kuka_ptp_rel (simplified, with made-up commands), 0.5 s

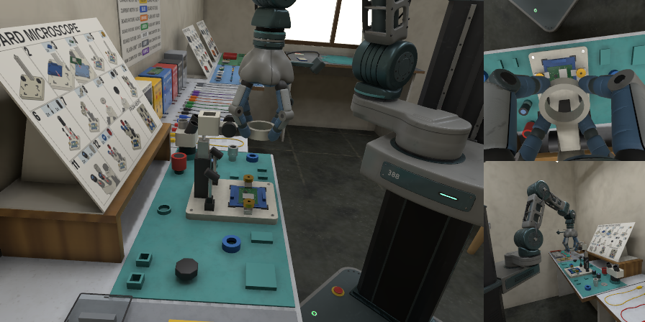R joints 102 -90 12 107 -1 61 -5, 376 -234 980, 0 1 -100, 99 -10 0, 57, tips 0 -38 156, 38 0 157, 0 38 157, -38 0 157. Torso joints 590. Base. Camera 868 204 1215, -64 -63 -43, -72 69 7

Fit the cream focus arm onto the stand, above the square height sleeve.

PTP_REL {A1 0.42, A2 1.80, A3 2.16, A4 0.59, A5 -0.05, A6 -2.76, A7 -2.16}
GRIP(42.2)
